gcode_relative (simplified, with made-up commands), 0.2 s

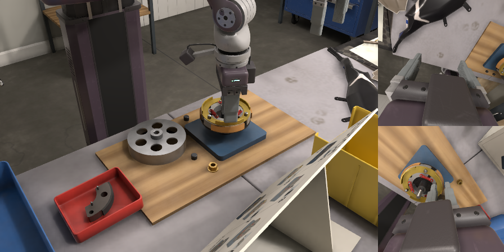R 482 30 107, 1 1 -100, 88 -48 0, 21. L 404 400 192, 1 1 -100, 18 -98 -1, 94. Base. Camera 1022 -412 596, -68 42 -60, 54 84 -2

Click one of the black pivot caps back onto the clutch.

T1 G91 G1 X-17.8 Y-2.6 Z23.3 A0.0 B0.0 C-3.3 S21.1
